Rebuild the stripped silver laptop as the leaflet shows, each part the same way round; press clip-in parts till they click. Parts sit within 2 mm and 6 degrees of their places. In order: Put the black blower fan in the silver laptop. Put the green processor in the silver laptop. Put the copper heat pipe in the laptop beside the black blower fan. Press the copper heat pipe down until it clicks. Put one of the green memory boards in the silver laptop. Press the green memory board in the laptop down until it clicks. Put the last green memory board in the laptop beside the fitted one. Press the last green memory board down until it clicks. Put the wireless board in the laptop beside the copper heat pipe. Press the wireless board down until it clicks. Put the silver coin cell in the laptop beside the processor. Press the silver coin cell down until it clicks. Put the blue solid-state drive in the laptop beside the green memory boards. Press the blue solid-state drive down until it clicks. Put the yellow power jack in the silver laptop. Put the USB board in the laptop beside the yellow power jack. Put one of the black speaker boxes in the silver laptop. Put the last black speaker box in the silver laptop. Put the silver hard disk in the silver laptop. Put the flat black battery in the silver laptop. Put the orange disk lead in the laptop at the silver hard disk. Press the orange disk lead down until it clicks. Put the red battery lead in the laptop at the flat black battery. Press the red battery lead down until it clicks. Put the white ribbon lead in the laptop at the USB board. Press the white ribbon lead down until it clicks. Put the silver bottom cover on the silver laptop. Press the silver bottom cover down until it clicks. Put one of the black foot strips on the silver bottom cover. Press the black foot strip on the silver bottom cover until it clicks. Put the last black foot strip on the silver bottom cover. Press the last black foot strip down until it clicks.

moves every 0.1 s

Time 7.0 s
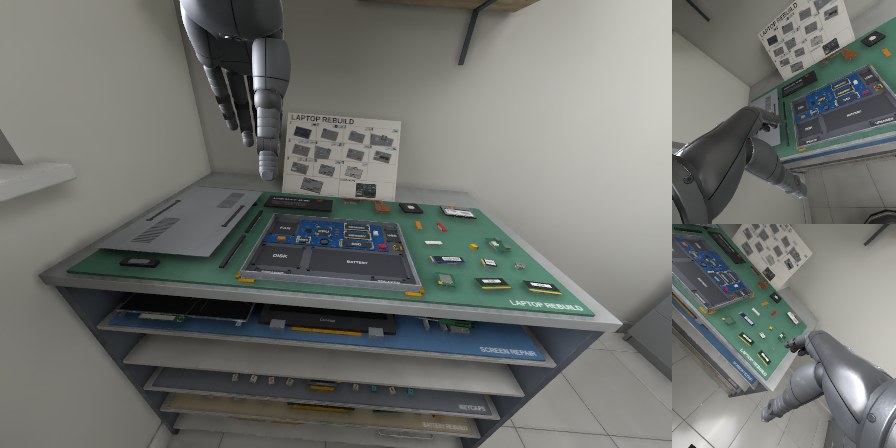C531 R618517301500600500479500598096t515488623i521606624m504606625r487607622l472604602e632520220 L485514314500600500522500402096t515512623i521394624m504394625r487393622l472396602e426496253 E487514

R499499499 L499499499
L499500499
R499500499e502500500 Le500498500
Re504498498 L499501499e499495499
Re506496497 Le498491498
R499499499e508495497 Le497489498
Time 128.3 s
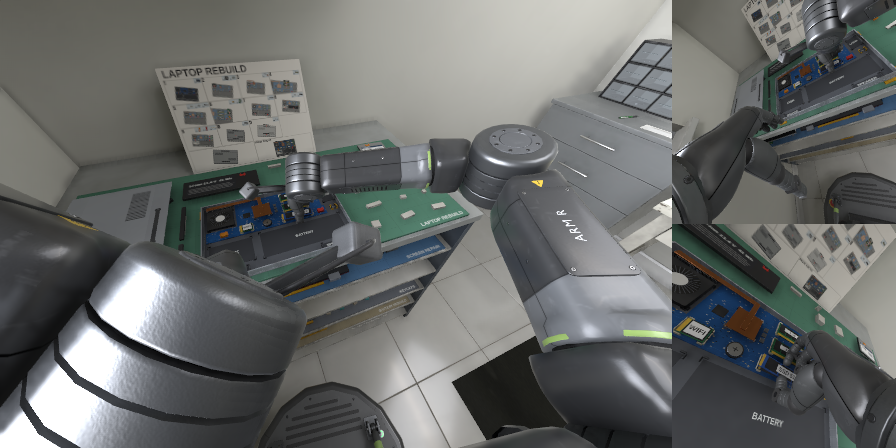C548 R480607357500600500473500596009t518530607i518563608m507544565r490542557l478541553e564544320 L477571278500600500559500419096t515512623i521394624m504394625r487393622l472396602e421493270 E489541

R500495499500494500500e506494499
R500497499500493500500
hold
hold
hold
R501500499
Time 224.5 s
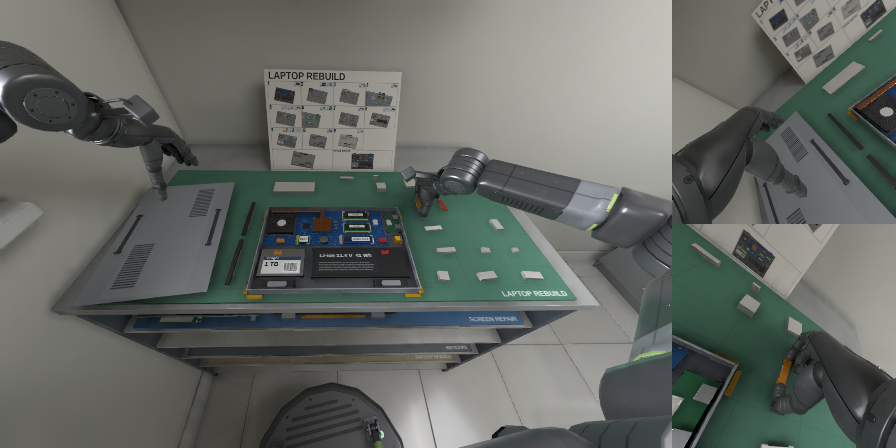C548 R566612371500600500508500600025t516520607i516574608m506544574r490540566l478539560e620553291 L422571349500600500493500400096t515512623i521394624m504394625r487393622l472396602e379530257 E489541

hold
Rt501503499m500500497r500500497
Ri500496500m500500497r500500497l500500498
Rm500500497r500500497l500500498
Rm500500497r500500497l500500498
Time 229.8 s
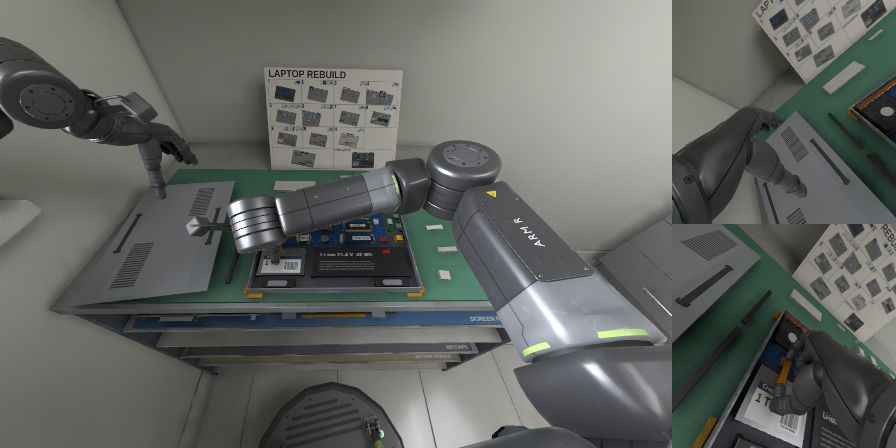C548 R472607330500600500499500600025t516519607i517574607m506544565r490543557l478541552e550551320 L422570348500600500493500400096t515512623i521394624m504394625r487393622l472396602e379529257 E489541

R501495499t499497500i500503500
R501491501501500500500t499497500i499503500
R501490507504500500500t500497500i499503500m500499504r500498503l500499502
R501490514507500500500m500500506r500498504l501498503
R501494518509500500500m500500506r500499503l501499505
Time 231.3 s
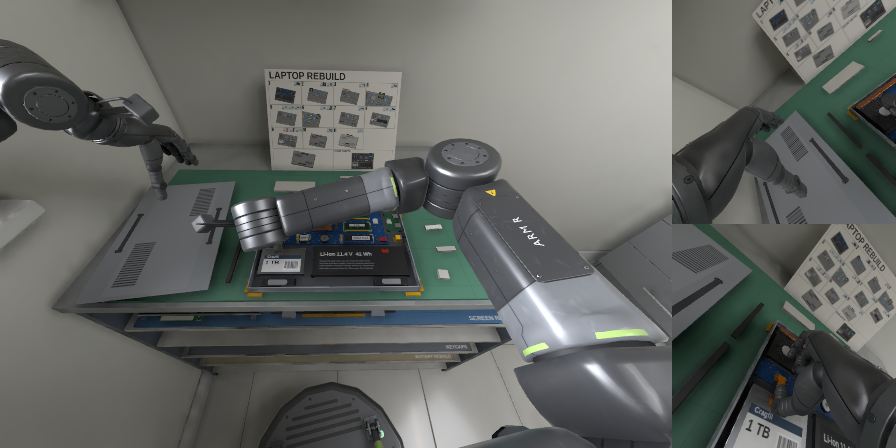C548 R471607339499599511498489599028t514518606i516578607m506544574r490541566l478539560e550550322 L422571349500600500493500400096t515512623i521394624m504394625r487393622l472396602e379530259 E489541

R503502502t504496501
R503494501
R502487500t503496501
R501480499t501498501
R501478498t499501500
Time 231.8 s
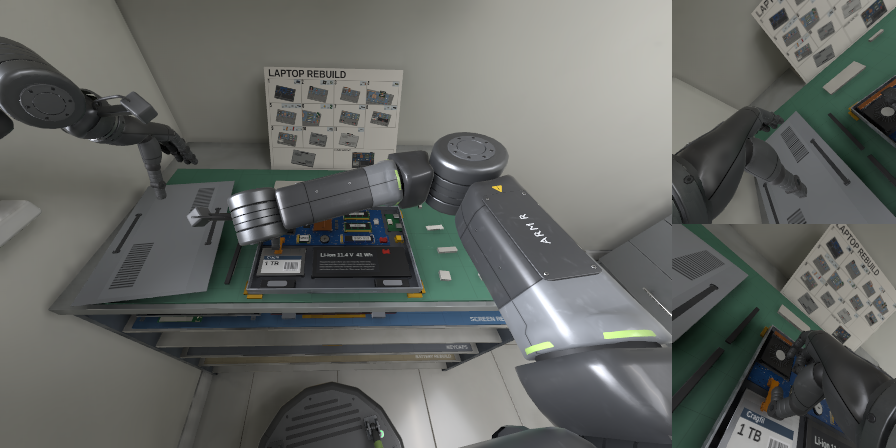C548 R472601338500599512498488599033t518513608i516578607m506544574r490541566l478539560e551548320 L422570348500600500493500400096t515512623i521394624m504394625r487393622l472396602e379529257 E489541

R501483498
R501488499e501492500
Rt499501499e500493500
hold
R501498499t499500500
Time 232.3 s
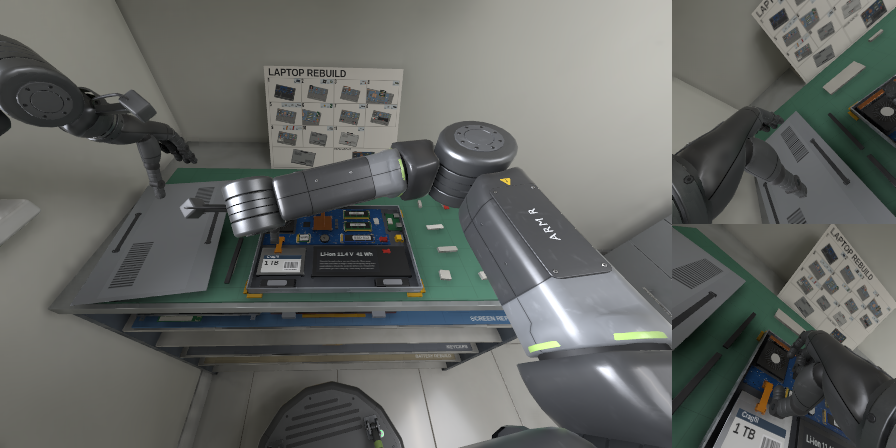C548 R472597338500599512498488599030t516516607i516578607m506544574r490541566l478539560e551544320 L422570348500600500493500400096t515512623i521394624m504394625r487393622l472396602e379529257 E489541

hold
hold
R508498501
R517496504
R530496508499499500500
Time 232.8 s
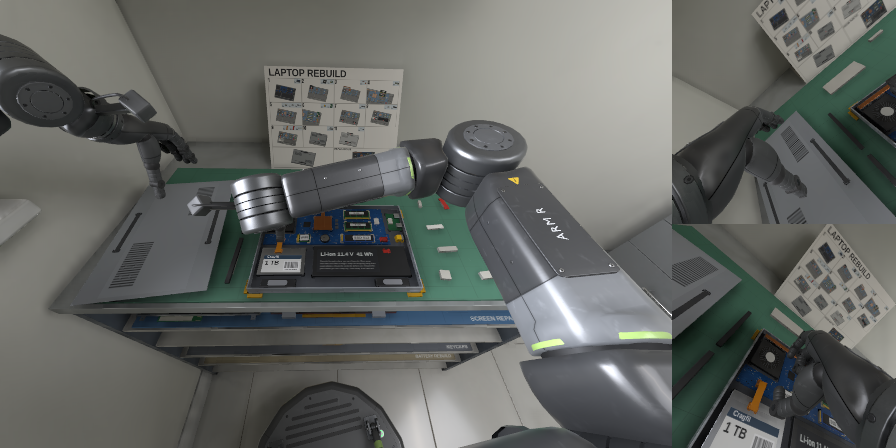C548 R476596339500599512498488599031t515515607i516578607m506544574r490541566l478539560e554543320 L422570348500600500493500400096t515512623i521394624m504394625r487393622l472396602e379529257 E489541

R540497512
R550498514498498500500e553499496
R554499515498498500500e558498492
R558499516498498500500e560499487
R557500517498498500500e559501483
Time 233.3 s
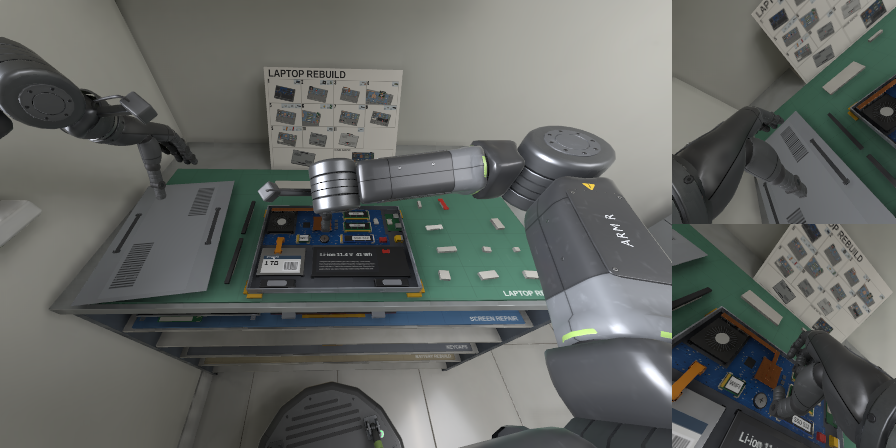C548 R501596347500600509495491599031t515515607i516578607m506544574r490541566l478539560e579544317 L422570348500600500493500400096t515512623i521394624m504394625r487393622l472396602e379529257 E489541

R557499517e558501479
R557500516498499500500
R557500516498498500500
R557499517498498500500
R556499517e541503470
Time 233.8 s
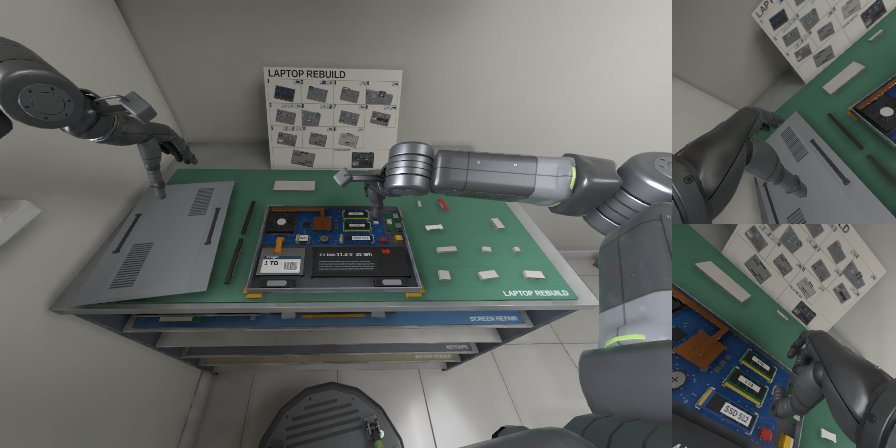C548 R529597355499600506492494599031t515515607i516578607m506544574r490541566l478539560e605545304 L422570348500600500493500400096t515512623i521394624m504394625r487393622l472396602e379529257 E489541

R556499517498499500500e537501469
R556499516498498499500e533501469
R556499516498498499500
R556500516
R557499517499499500500
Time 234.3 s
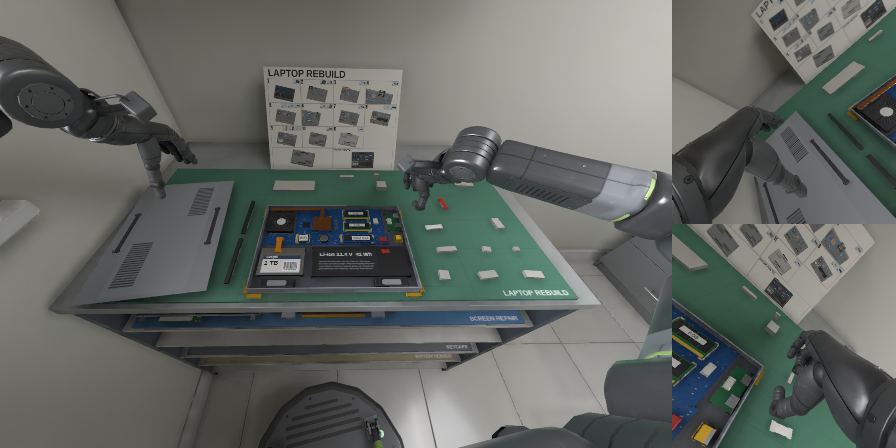C548 R557597363500600503489497599031t515515607i516578607m506544574r490541566l478539560e621547289 L422570348500600500493500400096t515512623i521394624m504394625r487393622l472396602e379529257 E489541

R557499516498498500500
R556500516498498500500
R551504515499498500500
R544510513e507501489
R529516508499499499500
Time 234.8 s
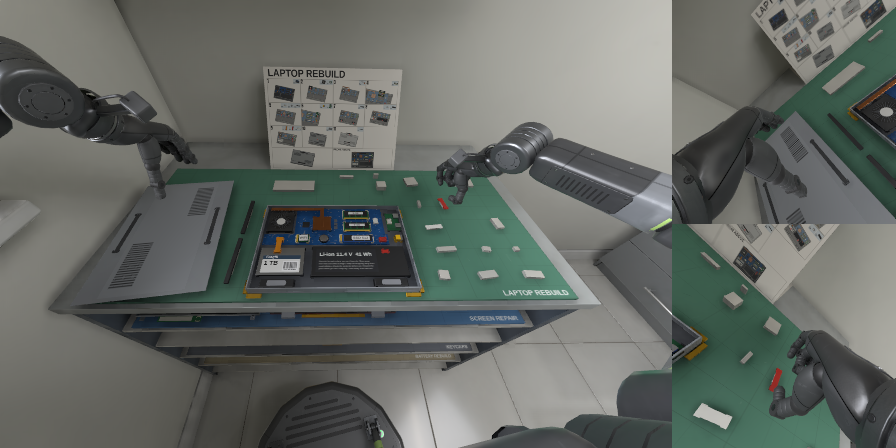C548 R582600371499600500487500599031t515515607i516578607m506544574r490541566l478539560e628548280 L422570348500600500493500400096t515512623i521394624m504394625r487393622l472396602e378529257 E489541

R514517504
R504512500
hold
hold
hold
hold
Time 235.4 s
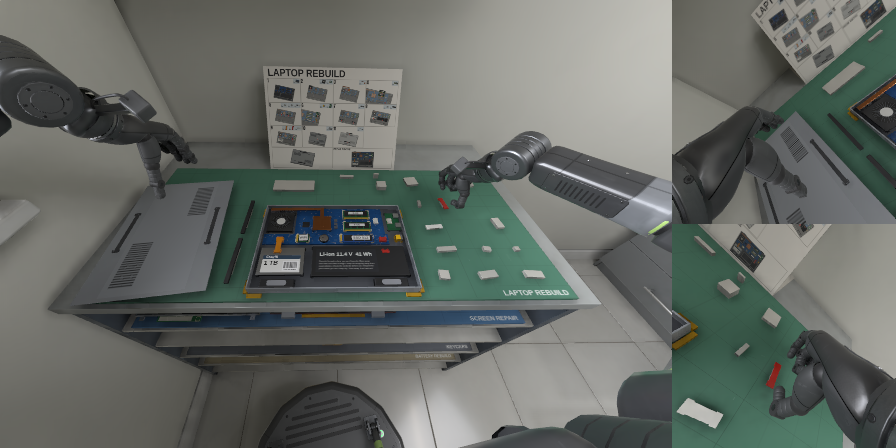C548 R584604371500600500486500599031t515515607i516578607m506544574r490541566l478539560e628549279 L422570348500600500493500400096t515512623i521394624m504394625r487393622l472396602e378529257 E489541

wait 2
R498499499
hold
R498499499
hold
R499498499
hold
R499502499
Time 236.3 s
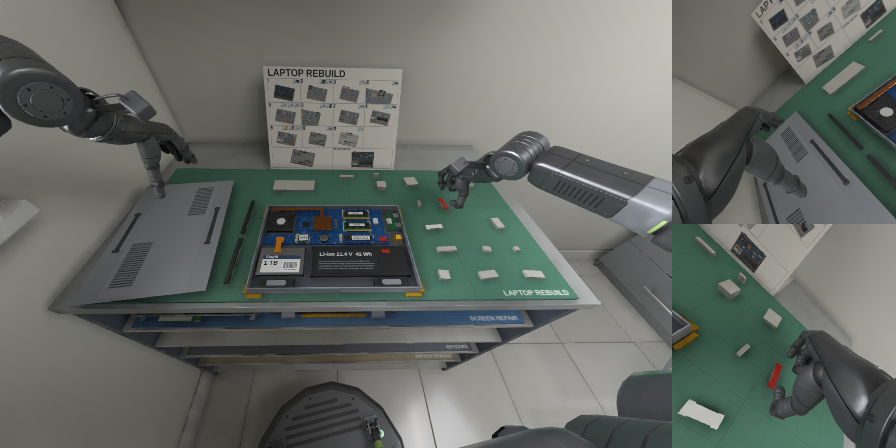C548 R584604371500600500486500599031t515515607i516578607m506544574r490541566l478539560e628549279 L422570348500600500493500400096t515512623i521394624m504394625r487393622l472396602e378529257 E489541

R499510499501501500500
R500516499
R500516499
R500511499
hold
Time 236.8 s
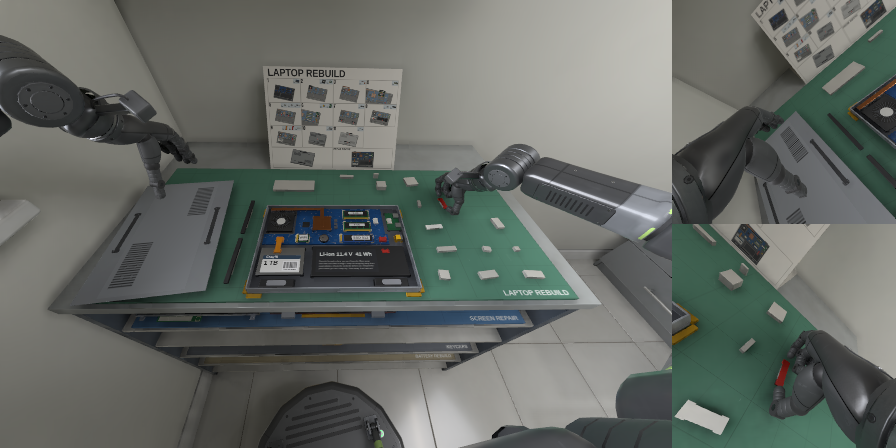C548 R584610371500600500487500599031t515515607i516578607m506544574r490541566l478539560e628551280 L422570348500600500493500400096t515512623i521394624m504394625r487393622l472396602e378529257 E489541

hold
hold
R499499499t501504499i501495500
hold
Rt501504499
Rt500505500i500495500
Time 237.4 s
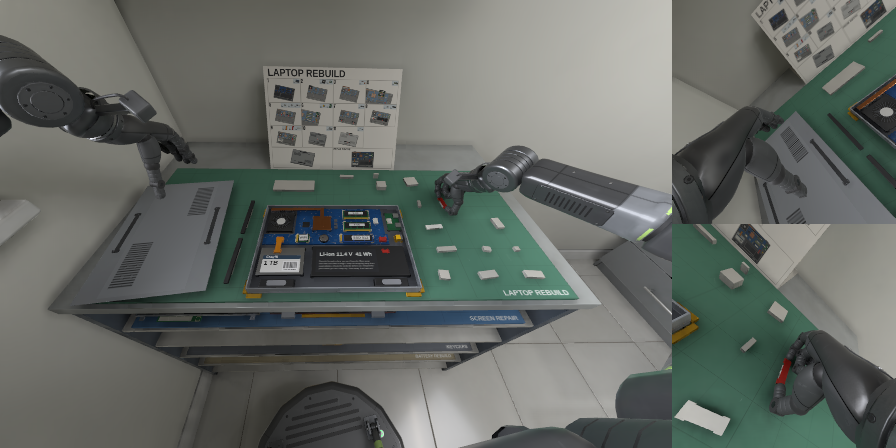C548 R584611371500600501487499599025t516519606i517574607m506544574r490541566l478539560e628551280 L422570348500600500493500400096t515512623i521394624m504394625r487393622l472396602e378529257 E489541

Rt500501500i500499500
R500499499t500503499i500497499m500500498r500500498l501500498
Rm500500497r500500497
Rt500504499i500496499m500500497l501500497
Rm500500497r500500497
Rm500500497r500500497l500500498
Rm500500497l500500498
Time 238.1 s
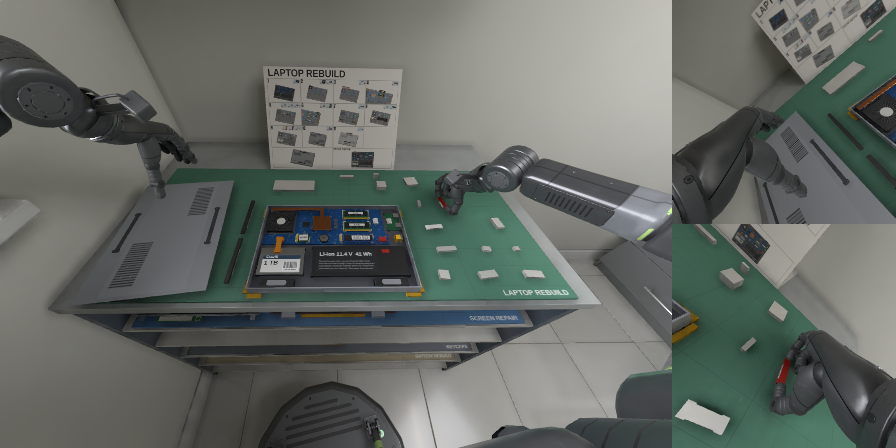C548 R584611371500600501487499599024t516520606i516574607m506544569r490541562l479539556e628551280 L422570348500600500493500400096t515512623i521394624m504394625r487393622l472396602e379529257 E489541

R500498499m500500497r500500497l500500498
R499492499
R497484497m500500497r500501498l500501498
R489477490500501500500
R479475482
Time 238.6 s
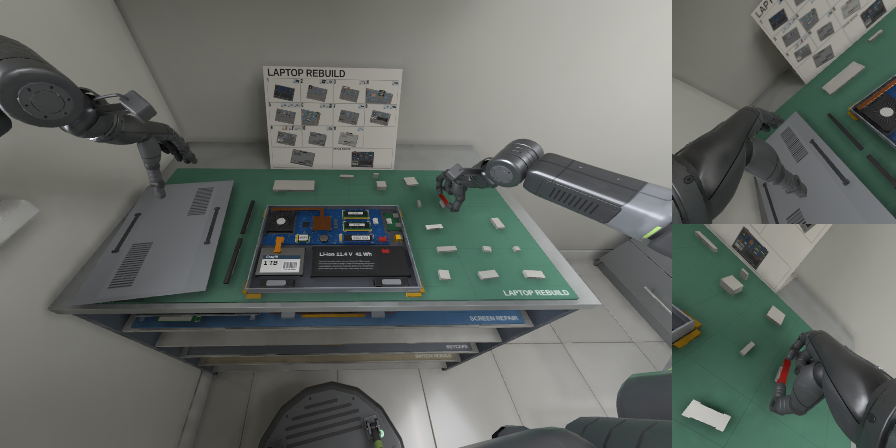C548 R582606370500600500487500599024t516520606i516574608m506544565r490541559l478540553e628550279 L422570348500600500493500400096t515512623i521394624m504394625r487393622l472396602e378529257 E489541

R467481472500502500500i501495499m500501499r500501499l500501499
R459487466500503500500
R455494463500503500500
R454496462500503500500e495495509
R454497462500503500500
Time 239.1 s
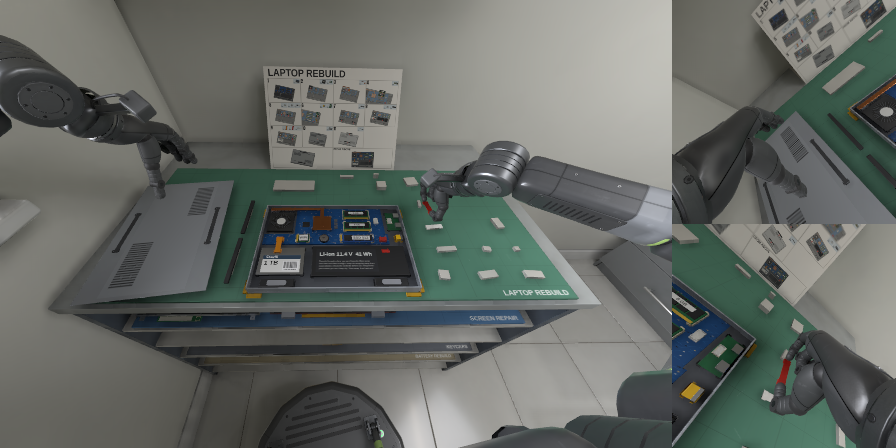C548 R563600354500600501492499600025t516520607i517574608m506545564r490542558l478541552e628549280 L422570348500600500493500400096t515512623i521394624m504394625r487393622l472396602e379529257 E489541

R454496463499503500500
R454498462499503500500
R455499463499503500500
R459503465500503500500e474496530
R465507471500503500500e476497528
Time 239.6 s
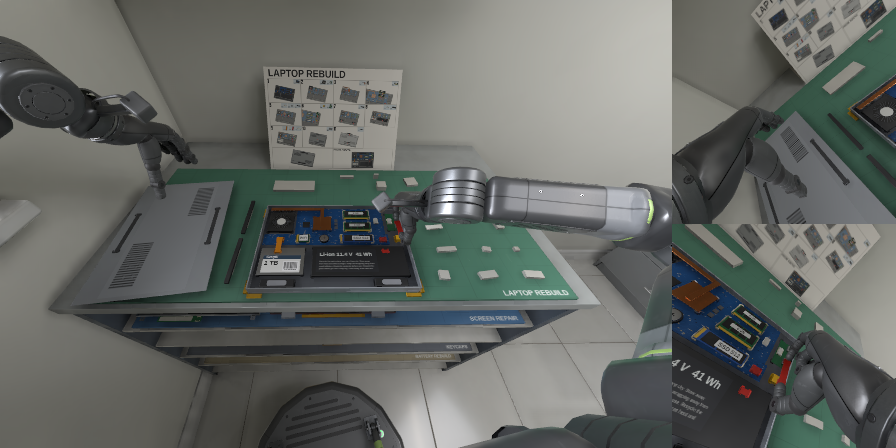C548 R541600337500600501497499600025t516520607i517574608m506545564r490542558l478541552e619547292 L422570349500600500493500400096t515512623i521394624m504394625r487393622l472396602e379529257 E489541

R477512480
R488515489
R497510496
hold
hold
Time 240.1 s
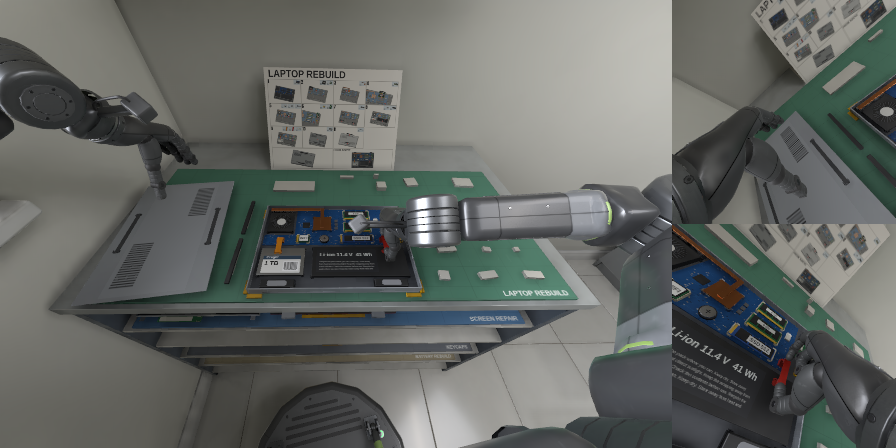C548 R534605331500600501499499600025t516520607i517574608m506545564r490542558l478541552e613549298 L422571349500600500493500400096t515512623i521394624m504394625r487393622l472396602e379529257 E489541

hold
hold
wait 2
R501500499
hold
hold
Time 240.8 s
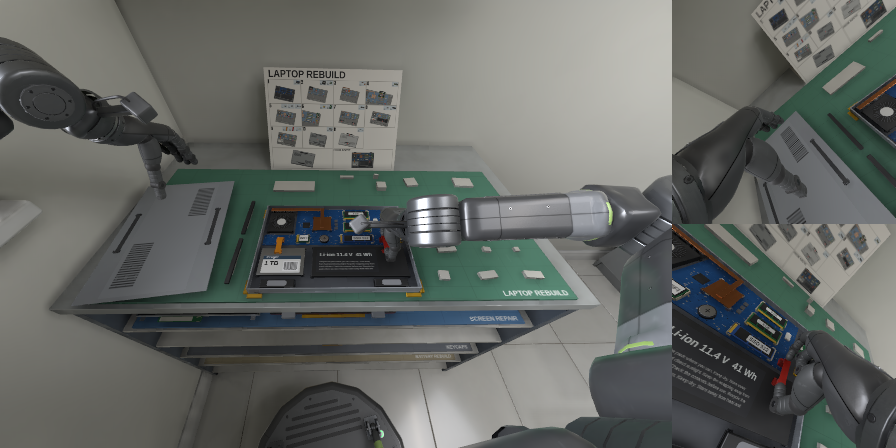C548 R534606331500600500499500600025t516520607i517574608m506545564r490542558l478541552e613549298 L422570349500600500493500400096t515512623i521394624m504394625r487393622l472396602e379529257 E489541

hold
R500500500500503501500
R500501500499505501500
R499502500
R499502499
R500502499
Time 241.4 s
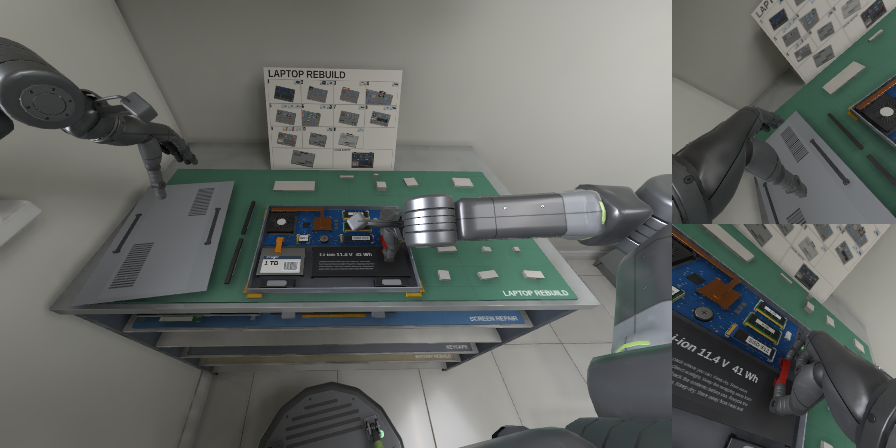C548 R534607331499600499503501600025t516519607i517573608m506545564r490542558l478541552e613549299 L422570349500600500493500400096t515512623i521394624m504394625r487393622l472396602e379529257 E489541

R501502499
hold
hold
R500501499t500502500i500497499
Rt500501500i500499500
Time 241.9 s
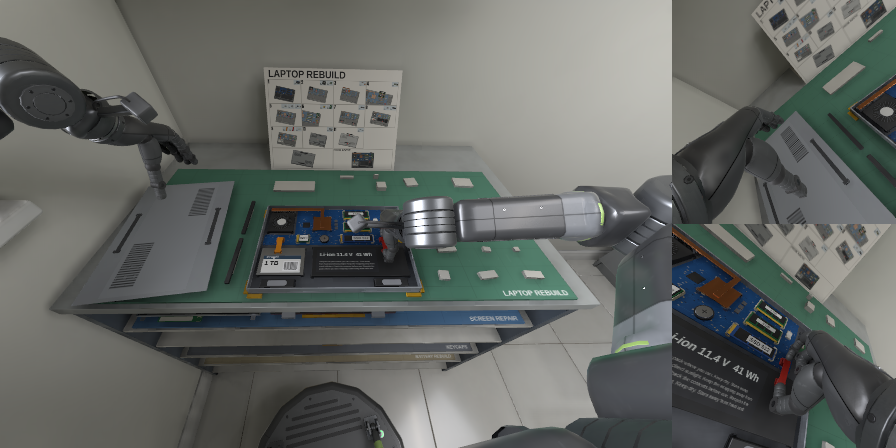C548 R534607332499600500503500600025t516519607i517573608m506545564r490542558l478541552e613550299 L422570349500600500493500400096t515512623i521394624m504394625r487393622l472396602e379529257 E489541

Rt500499500i500501500
R501499499t499499500i500502500
R501496499t499498500i500503500
R500492500501500500500t500497501i500503500
R500490507504500500500i499503500m500499503r500500502l500500502
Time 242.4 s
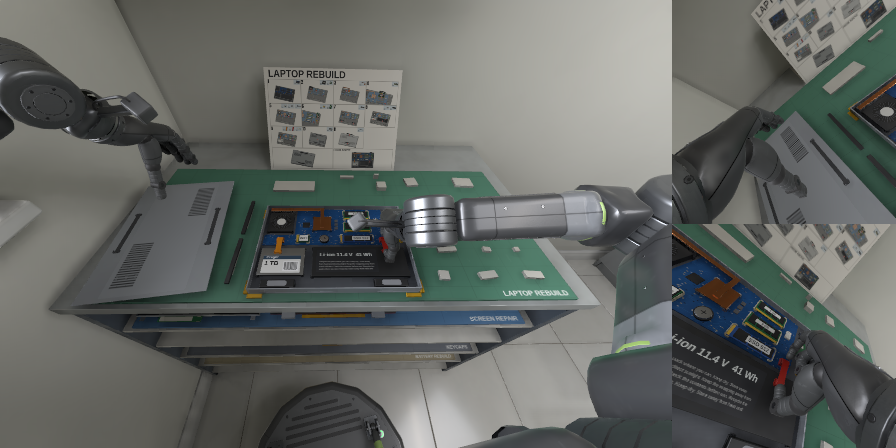C548 R534607331499600500503501600027t516518607i517576608m506545564r490542558l478541552e613549299 L422571349500600500493500400096t515512623i521394624m504394625r487393622l472396602e379529257 E489541

R501490514507500500500m500500506r500499504l500500503
R501493518509500500500t500499500m500500506l501498505
R501498517509500499500m500500506
R500503510m500499504r500500502l500500502
R500505503502500500500m500499503r500500502l500500502
